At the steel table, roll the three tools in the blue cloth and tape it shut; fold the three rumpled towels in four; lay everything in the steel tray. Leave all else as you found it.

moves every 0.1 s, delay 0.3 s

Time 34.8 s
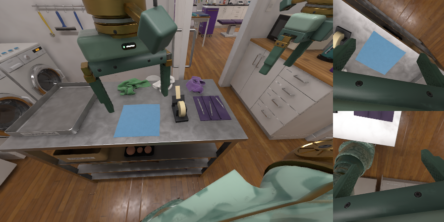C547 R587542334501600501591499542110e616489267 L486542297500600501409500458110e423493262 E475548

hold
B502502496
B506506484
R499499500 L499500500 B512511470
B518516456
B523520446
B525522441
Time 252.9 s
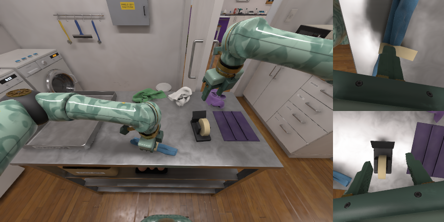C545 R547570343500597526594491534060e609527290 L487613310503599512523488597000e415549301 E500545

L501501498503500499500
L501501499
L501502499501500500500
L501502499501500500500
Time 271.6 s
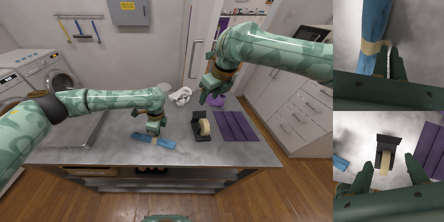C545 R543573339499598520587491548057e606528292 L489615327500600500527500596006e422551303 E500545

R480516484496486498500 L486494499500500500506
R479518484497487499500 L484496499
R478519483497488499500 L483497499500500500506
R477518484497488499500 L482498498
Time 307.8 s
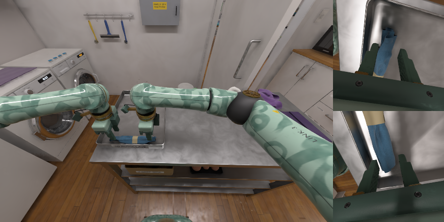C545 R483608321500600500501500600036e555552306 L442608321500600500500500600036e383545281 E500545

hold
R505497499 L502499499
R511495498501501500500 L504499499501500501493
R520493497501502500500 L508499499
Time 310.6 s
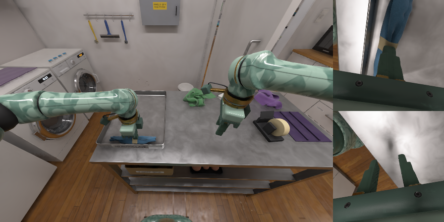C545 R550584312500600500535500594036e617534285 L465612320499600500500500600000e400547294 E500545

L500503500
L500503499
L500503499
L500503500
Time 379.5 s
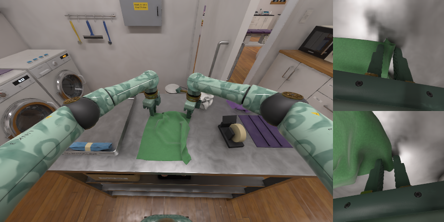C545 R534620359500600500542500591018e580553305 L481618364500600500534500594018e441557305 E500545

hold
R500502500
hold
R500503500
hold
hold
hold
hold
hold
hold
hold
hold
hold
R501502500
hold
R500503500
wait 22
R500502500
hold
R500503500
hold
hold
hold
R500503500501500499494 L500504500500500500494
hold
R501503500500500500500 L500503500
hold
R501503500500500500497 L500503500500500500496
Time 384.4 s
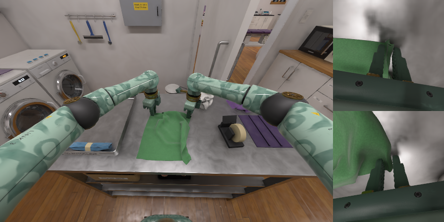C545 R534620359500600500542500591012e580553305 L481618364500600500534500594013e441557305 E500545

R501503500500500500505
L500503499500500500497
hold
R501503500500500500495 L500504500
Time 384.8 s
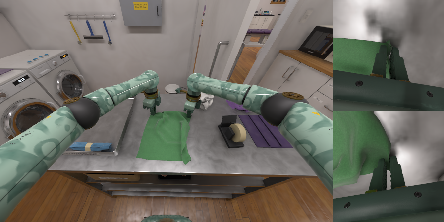C545 R534620359500600500542500591009e580553304 L481618364500600500534500594009e441557305 E500545

hold
hold
R501503501500500499500 L500503500
hold
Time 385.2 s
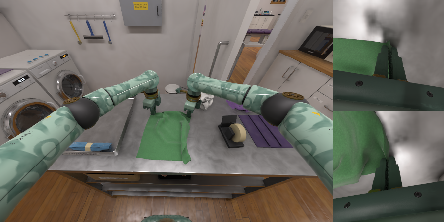C545 R534620359500600500542500591002e580553304 L481618364500600500535500594004e441557305 E500545

hold
R500503500
hold
hold
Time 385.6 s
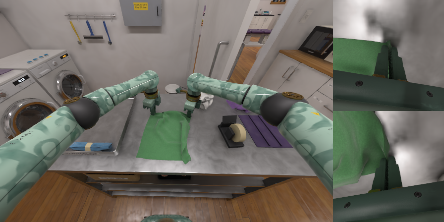C545 R534620359500600500542500591002e580553305 L481618364500600500535500594004e441557305 E500545

hold
hold
L500504500
hold
L500503500
hold
hold
hold
hold
hold
hold
hold
L500504500
hold
L500503500
hold
hold
hold
hold
hold
hold
hold
L500504500
hold
L500503500
hold
hold
hold
hold
hold
hold
hold
L500504500
hold
L500503500
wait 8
L500504500
hold
hold
R500501500 L500503500500499500500
R500500500500499500500 L500501499
R500497500500498500500 L499498499500499500500
R500494500500497500500 L499495499500498500500
R500491500500497500500 L499492499
R500490500500497500500 L499490498501498499500
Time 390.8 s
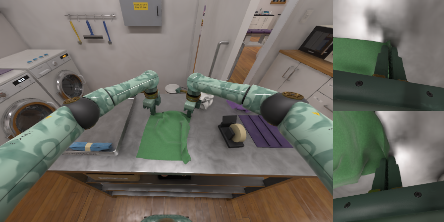C545 R534619359500600500542500591002e580552304 L481618364500600500534500594004e440557305 E500545

R500488498500496500500 L498487496501497499500
R500485495500496500500 L498485494500497500500
R500479491501495500500 L498481489500496500500
R499475487501495500500 L498477484501496500500
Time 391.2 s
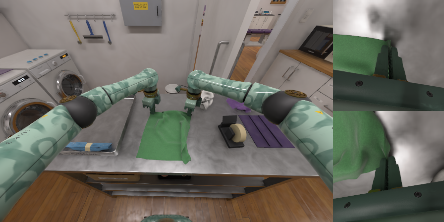C545 R534616359500600500538500593002e580551304 L480615363500600500531500595004e438556305 E500545

R499471483501495500500 L496473480502496500500
R498469480501494500500 L496471478501495500500
R498468479501494500500 L496469477501495500500
R499468480501494500500 L497470477501496500500
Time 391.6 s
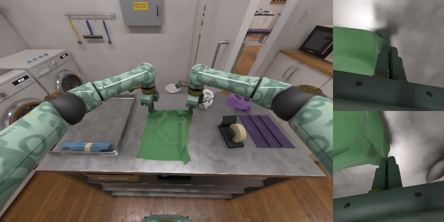C545 R534607356500600502531498595002e585546303 L480607359500600502526498597004e430553305 E500545

R499468480501494499500 L496470477501495500500
R498468480501495499500 L496470477501495500500
R499468481501495499500 L497469478501496500500
R499467481502495500500 L497469479501496500500
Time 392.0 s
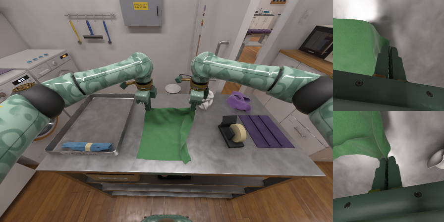C545 R533593348500600505522496597002e591538301 L478594349500600505519495598004e420545304 E500545

R499467482502495500500 L497469480501496500500
R499466482502496499500 L498467481502496500500
R498466483502497499500 L497466483502497500500
R498466483502496499500 L498467484502497499500
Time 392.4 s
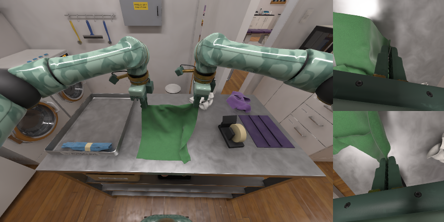C545 R532579340500600508515492599002e595529299 L477580340500600508512492599004e414535301 E500545

R499466483502496499500 L498467484502497499500
R499466483502497499500 L498467484502497500500
R499466484502497500500 L498467484502497500500
R499466484502496500500 L498467484502497500500
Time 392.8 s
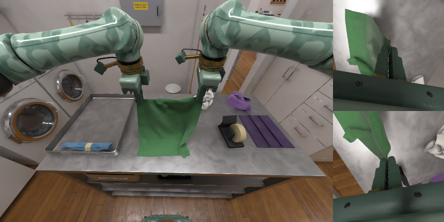C545 R532564332500599512508488599002e597519296 L476566332501599512507488599004e410524298 E500545

R499470485502497499500 L498470485502497500500
R499475487501498499500 L498475487501498500500
R499482491501498500500 L498483491501499500500
R499488495 L499489495501499500500
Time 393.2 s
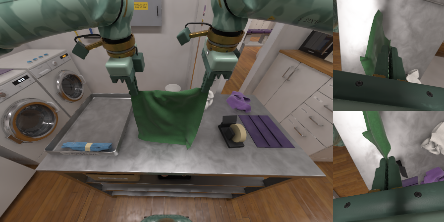C545 R531549325500599515503485599002e598508291 L475552325500599516502484599004e408512293 E500545

hold
R500498499
hold
hold
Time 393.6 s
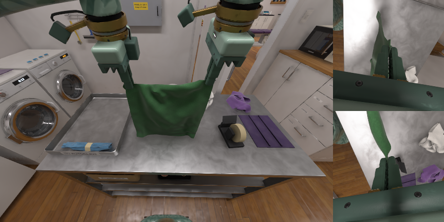C545 R531541321500598517500483598002e598503288 L474544321500598518500482598004e407506290 E500545

L500499499
hold
hold
hold
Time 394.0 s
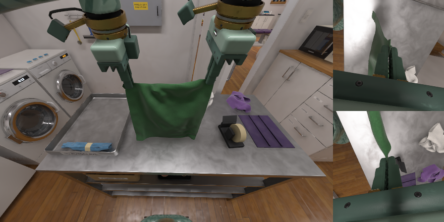C545 R531540321500599517500483599002e598502288 L474543321500598518499482598004e407506290 E500545

hold
hold
hold
hold
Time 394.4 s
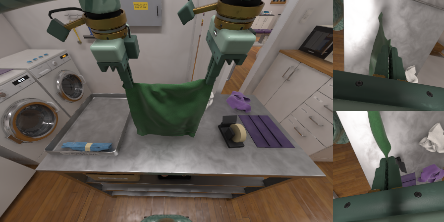C545 R531540321500599517501483599002e598502288 L474543321500598518499482598004e407505290 E500545

hold
hold
hold
hold
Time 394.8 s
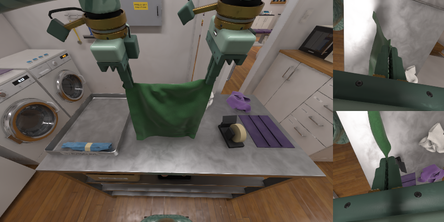C545 R531540321500599517501483599002e598502288 L474543321500598518499482598004e407505290 E500545

hold
hold
hold
hold
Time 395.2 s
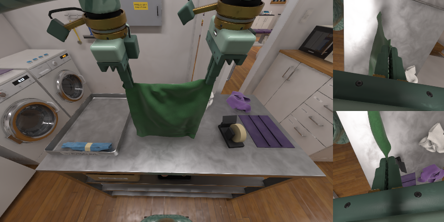C545 R531540321500599517501483599002e598502288 L474543321500598518499482598004e407506290 E500545

hold
hold
hold
hold
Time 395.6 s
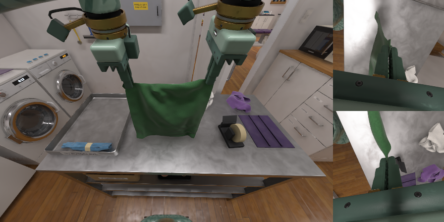C545 R531540321500599517501483599002e598502288 L474543321500598518499482598004e407506290 E500545

hold
hold
hold
hold
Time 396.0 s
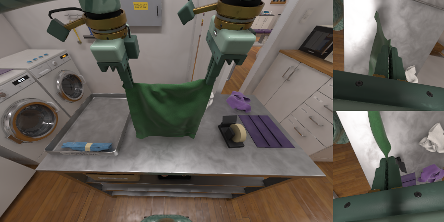C545 R531540321500599517501483599002e598502288 L474543321500598518499482598004e407506290 E500545

R500502496 L500501496
R500504492 L500503492499500500500
R501508487499499500500 L499507487498500500500
R501511483498499500500 L498510483498500500500
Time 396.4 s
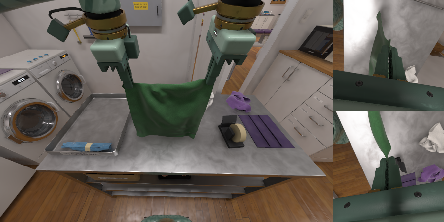C545 R531540321500599517501483599002e598502288 L474543321500598518499482598004e407506290 E500545

R501515484498500500500 L498513484498500500500
R501516488498500499500 L499514489498500500500
R501516498 L500515498
R501516508499500500500 L500516508
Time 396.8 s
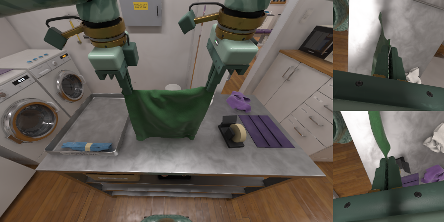C545 R531544316500599516500484599002e600503287 L474547316500599516499484599004e405506289 E500545

R500515515 L500516515
R500515519 L500515519
R500515521 L500515520
R499516522 L500516520e505519510
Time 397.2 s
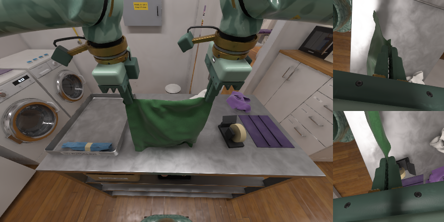C545 R531551315500599514500486599002e601507289 L474553315500599514499486599004e405510291 E500545

R499518522 L501519521
R500520522 L500521522
R500521522 L500521522
R500522522 L501522522
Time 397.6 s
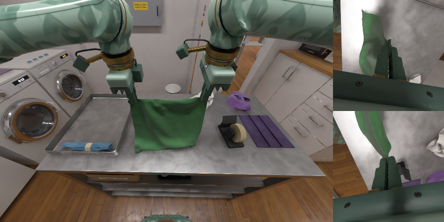C545 R531558324500599513500487599002e599513293 L474560324500599513500487599004e406517294 E500545

R500522522501499501500 L501523522
R500522523 L500523522
R499522522 L500522522
R499522522 L500522522
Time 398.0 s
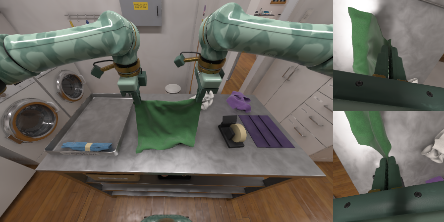C545 R531568334501599513500487599002e597521297 L474570334500599513500487599004e409526298 E500545

R499520520 L500521520
R500516517 L501517516
R500511512 L501511511
R500507507 L500506507
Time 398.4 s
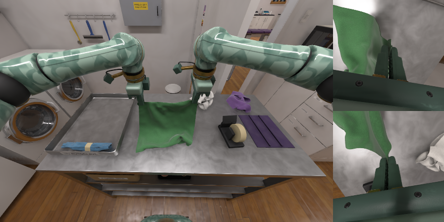C545 R531579344500599513500487599002e594530300 L473581344500599513500487599004e412534301 E500545

L500503503
R500500500
hold
hold
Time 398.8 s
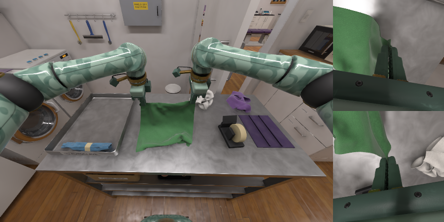C545 R531584350500599514500486599002e591534301 L474587349500599513500487599004e414539302 E500545

hold
R500496496 L500496496
R500492492 L500491492
R500486485 L500485486
R500480479 L500480479500501500500
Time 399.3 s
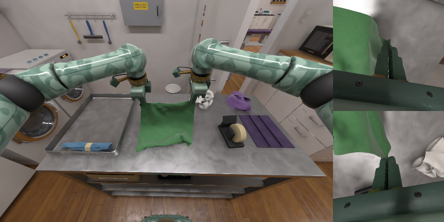C545 R531585350500599514500486599002e591535301 L474587350500599514500486599004e414539302 E500545

R500475474 L499474474
R500471470e510481492 L499471471
R500470469500500499500 L499471471500500500500
R500470469 L500470470
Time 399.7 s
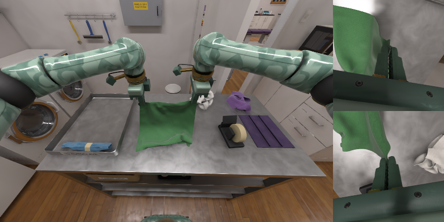C545 R531579344500599514500486599002e594530300 L474581344500599514500486599004e412535300 E500545

R500471469 L499470470500500501500
R500471469500501500500 L500470470
R501471469 L500470469
R500472468 L499472469500500500500
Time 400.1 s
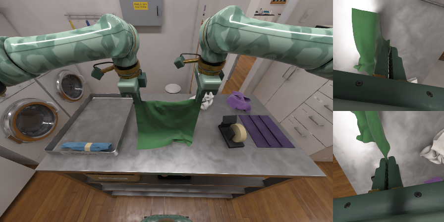C545 R531566331500599516500484599002e598520296 L474568331501599515500485599004e407524297 E500545

R500477467 L499477467
R500481465500500500500 L499481465500500500500
R500486462501500500500 L500485463501500500500
R500490459501500499500 L500489459501500500500e495484488
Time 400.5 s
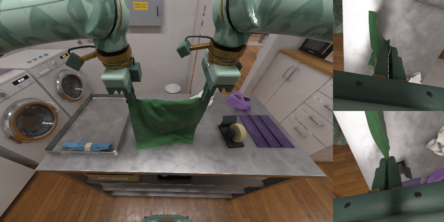C545 R531554318500599516500484599002e601510290 L473556318500599516500484599004e405512292 E500545

R500494458501500499500 L499493458501500500500e497486489
R500496459 L499496459e498485489
R500501461 L500500461e500487491
R500507464498500500500 L500506465
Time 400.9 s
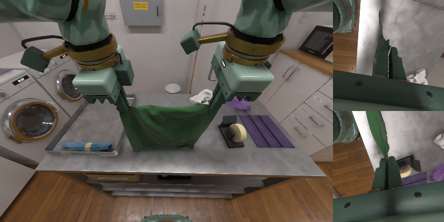C545 R531547302500598518500482598003e603501283 L473549302500598518500482598004e402504286 E500545

R500516473496500500500 L500515473496500500500
R500523483495500500500 L500523483494500500500
R500527498494500500500 L500529498493500500500
R500528511494500500500e502527519 L500529510494500500500
